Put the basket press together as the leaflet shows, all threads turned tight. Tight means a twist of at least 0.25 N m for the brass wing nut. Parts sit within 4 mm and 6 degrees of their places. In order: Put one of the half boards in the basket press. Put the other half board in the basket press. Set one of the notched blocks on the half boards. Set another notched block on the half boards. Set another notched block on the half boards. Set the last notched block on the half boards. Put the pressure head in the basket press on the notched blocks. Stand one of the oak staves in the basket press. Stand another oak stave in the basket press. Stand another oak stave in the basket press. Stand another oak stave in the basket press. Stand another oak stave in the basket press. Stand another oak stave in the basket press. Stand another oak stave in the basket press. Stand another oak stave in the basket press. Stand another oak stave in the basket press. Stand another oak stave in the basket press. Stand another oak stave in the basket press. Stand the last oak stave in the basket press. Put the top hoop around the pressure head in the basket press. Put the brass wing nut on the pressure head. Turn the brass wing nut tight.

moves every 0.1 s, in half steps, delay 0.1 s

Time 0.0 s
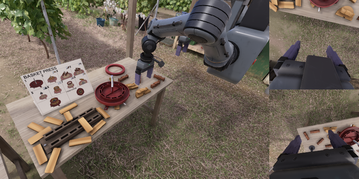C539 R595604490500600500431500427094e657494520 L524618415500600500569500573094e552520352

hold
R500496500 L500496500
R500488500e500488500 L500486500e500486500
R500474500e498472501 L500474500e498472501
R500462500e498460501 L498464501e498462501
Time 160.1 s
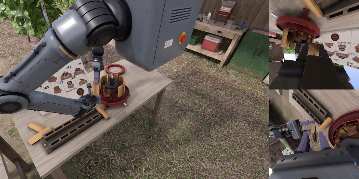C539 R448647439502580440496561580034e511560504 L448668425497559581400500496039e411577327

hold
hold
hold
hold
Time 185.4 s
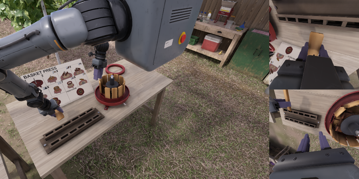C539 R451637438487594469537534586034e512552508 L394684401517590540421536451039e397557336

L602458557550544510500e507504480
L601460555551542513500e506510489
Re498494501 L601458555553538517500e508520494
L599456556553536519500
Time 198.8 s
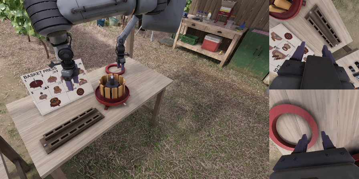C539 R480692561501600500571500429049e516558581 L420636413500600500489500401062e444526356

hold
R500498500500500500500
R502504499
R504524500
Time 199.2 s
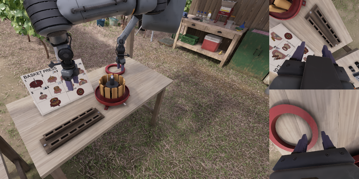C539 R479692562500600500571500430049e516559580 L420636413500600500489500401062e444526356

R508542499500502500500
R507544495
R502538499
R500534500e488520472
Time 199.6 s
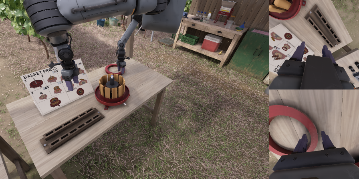C539 R481701561500600500570499429049e515564576 L420636413500600500489500401062e444526356

R500528500
R500516500
hold
hold
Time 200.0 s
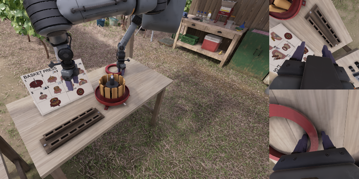C539 R481706561500600500570500429049e513568571 L420636413500600500489500401062e444526356

R497500499501500502460
R497502499501500502460
R500502500500500500460
hold
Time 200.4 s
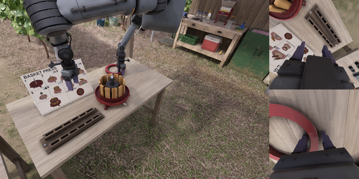C539 R481706561500600500570501429045e513568570 L420636413500600500489500401062e444526356

R500500500500500500462
hold
hold
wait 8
R501458493500494500500
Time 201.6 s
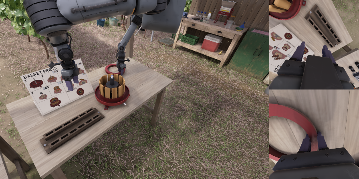C539 R481706561500600500570500429025e513569570 L420636413500600500489500401062e444526356

R499418483500488500500
R494396470501474502500
R497392447500458500500e501432549
R498392434500452500500e492438538
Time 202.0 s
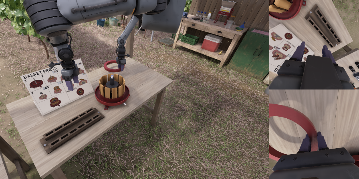C539 R481688556500600500580500441025e516559580 L420636413500600500489500401062e444526356

R497392436500452500500e492448527
R500392437500450500500e489452520
R499392435501450502500e484456513
R498394434501452502500e477460507
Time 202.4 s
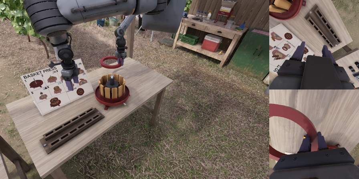C539 R481664541500600500597500475025e514546587 L420636413500600500489500401062e444526356

R497400432500450500500
R496418424500444500500
R497440415501436502500
R498468401499428503500
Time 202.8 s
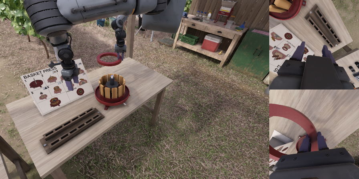C539 R481645525501600500599499517025e506539586 L420636413500600500489500401062e444526356

R498492392498420501500e414516430
R498508386500416500500
R496518387499418503500
R499532409497436503500
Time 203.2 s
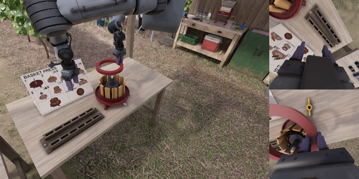C539 R481644501501600501570498571025e488543571 L420636413500600500489500401062e444526356

R500544439497458503500
R499556472498480501500
R499560492496494502500
R501538502
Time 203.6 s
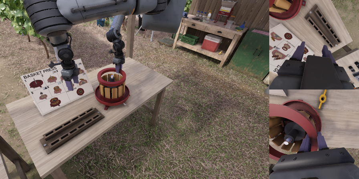C539 R481655490501600501547499588025e481550556 L420636413500600500489500401062e444526356

hold
hold
R497498499
hold
hold
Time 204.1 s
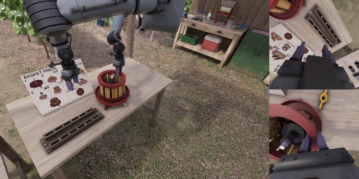C539 R481658490500600500547500588025e482553556 L420636413500600500489500401062e444526356

R499504498496500502500
R501510497
R501514497
R499516498
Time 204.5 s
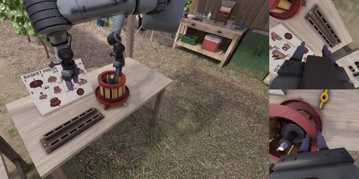C539 R481660490500600500547500588025e483554556 L420636413500600500489500401062e444526356

R499516498e500504496
R500516500
R498514501
R500514500
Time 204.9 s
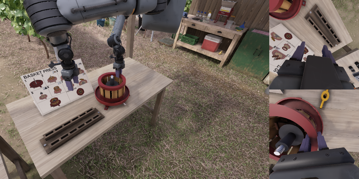C539 R481664490500600500547500588025e483555554 L420636413500600500489500401062e444526356

R500508500
hold
hold
hold
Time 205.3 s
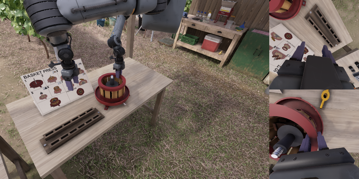C539 R481666490500600500547500588025e484556554 L420636413500600500489500401062e444526356

R500502500500500500515
hold
hold
hold
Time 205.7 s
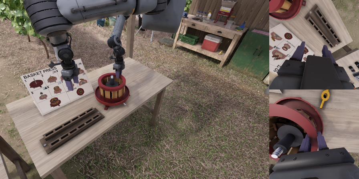C539 R481666490500600500547500588025e483556554 L420636413500600500489500401062e444526356

hold
R500500500
R500498500
R498474501
R497444503500502500500
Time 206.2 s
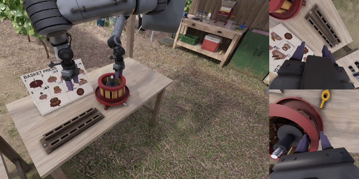C539 R481666490500600499547501588040e484556554 L420636413500600500489500401062e444526356

R482438529500514500500
R468450557500526500522
R457474572500534500500
R457498572500534500500
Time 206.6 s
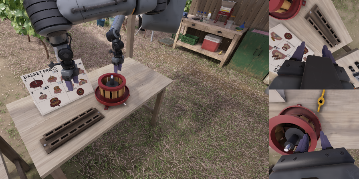C539 R477654496499600499556501583040e484549562 L420636413500600500489500401062e444526356

R460534565502532499500e520496526
R467566555502526499500e516516506
R474586546500522500500e517532495
R476594545500522500500e515540485
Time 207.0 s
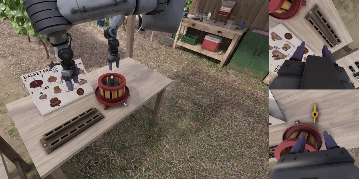C539 R468661510500600500574500567062e489548568 L420636413500600500489500401062e444526356

R475596543500520500500e511542476
R476592541500518500500e509544470
R484582529501514502500e506542467
R492568512
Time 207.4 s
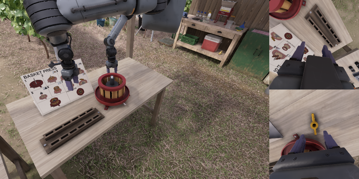C539 R463682520501600500584499555062e492558563 L420636413500600500489500401062e444526356

R497542503500502500500
hold
hold
hold
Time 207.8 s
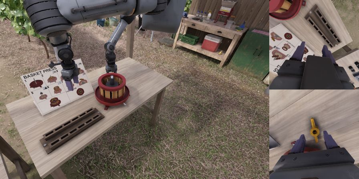C539 R462692521501600500585499552062e492563558 L420636413500600500489500401062e444526356

R502524499501500502500
R504546500501498502500
R507548497
R502538499
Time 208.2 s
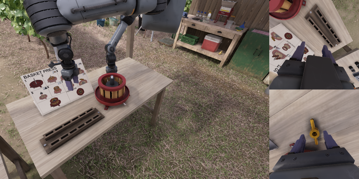C539 R462697522500600500585500553062e493566554 L420636413500600500489500401062e444526356

R498532501
R500530500
R502518499
R500506500
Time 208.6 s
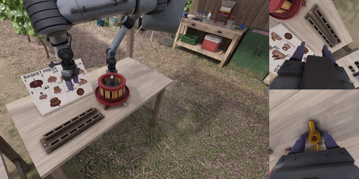C539 R463704522500600500585500553062e494571548 L420636413500600500489500401062e444526356

hold
R500500500500500500460
R502500499500500500460
R500500500500500500460
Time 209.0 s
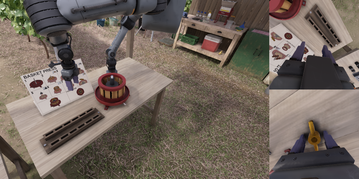C539 R463705522500600500585500553062e494572547 L420636413500600500489500401062e444526356

hold
R500500500500500500460
R500500500500500500462
hold
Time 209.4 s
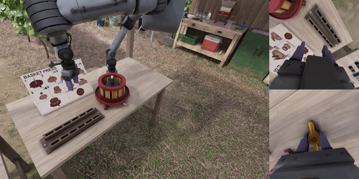C539 R463705522500600500585500553038e494572547 L420636413500600500489500401062e444526356

hold
R501458497500490500500
R501416491500476500500
R496390486500450500500e468420563
R501380471499424498500e457410546
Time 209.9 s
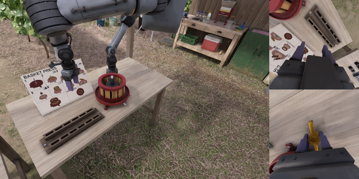C539 R463696521499600500580500560038e492566554 L421636413500600500489500401062e444526356

R502376464499412498500e455408532
R504378468500410500500e460412523
R506378467500408500500e473424522
R505380465502410499500e476428515
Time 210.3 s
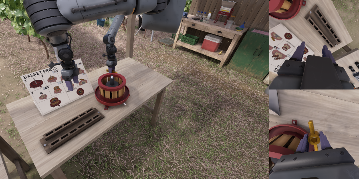C539 R464670514499600500530500595038e483546563 L420636413500600500489500401062e444526356

R504388457500418500500e469428498
R503404445499432498500
R509434423501456497500
R510462400500478500500
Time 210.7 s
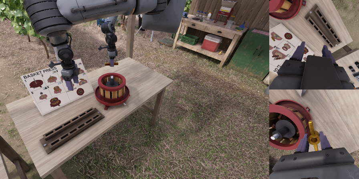C539 R465646505500600500470500595038e477532563 L420636413500600500489500401062e444526356

R514484388500484500500
R514496390500476500500
R512500400500454500500
R510504416500440500500e472496412
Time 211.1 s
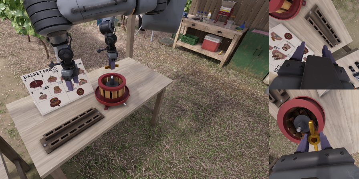C539 R468642482500600500453500588038e468533544 L420636413500600500489500401062e444526356

R504518448500454500500
R500528480498478501500
R501520497
hold
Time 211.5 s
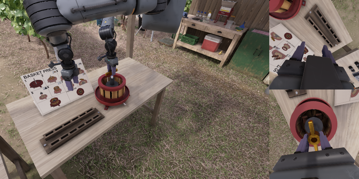C539 R470646469500600500427500568038e465535531 L420636413500600500489500401062e444526356

R498498501
hold
hold
hold
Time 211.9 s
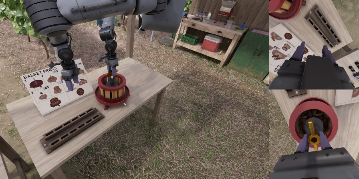C539 R470647469500600500427500568038e465536531 L420636413500600500489500401062e444526356

R502502499502500499500
R504508498
R504512498
R502514499
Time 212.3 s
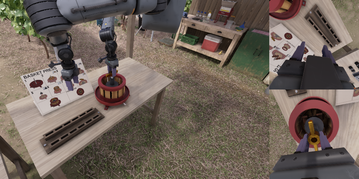C539 R470648469500600500427500568038e465536530 L420636413500600500489500401062e444526356

hold
hold
hold
R502500499500544500500
R502500499500590500500
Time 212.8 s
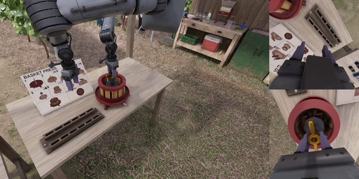C539 R470650469500600500427500568038e465538530 L420636413500600500489500401062e444526356

R502500499500604500500
R500500500500604500500
R500500500500606500500
R500500500500606500500
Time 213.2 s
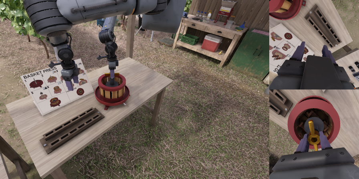C539 R470650469500600500491500600038e469546534 L420636413500600500489500401062e444526356

R500500500500604500500e519530514
R501500502500604500500
R501500502500604500500
R501500502500606500500
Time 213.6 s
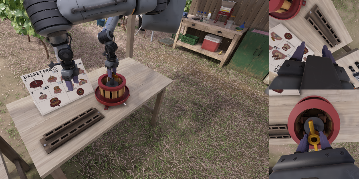C539 R470650469500600500566500575038e474553537 L420636413500600500489500401062e444526356

R501500502500606500500e509510505
R501500502500598500500e503502503
R501500502500560500500
hold
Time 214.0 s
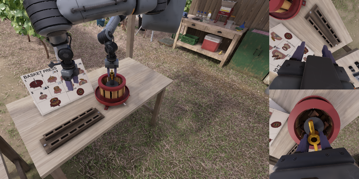C539 R470650469500600500600500507038e477557538 L420636413500600500489500401062e444526356

hold
hold
R501502502500500500540
R501502502500500500540
R501502502500500500540
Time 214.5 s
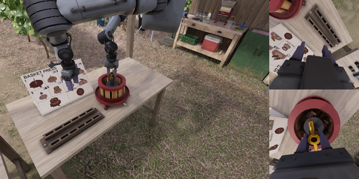C539 R470650469500600500600500498038e477557538 L420636413500600500489500401062e444526356

R503502501500498500540
R500500500500498500535
hold
hold
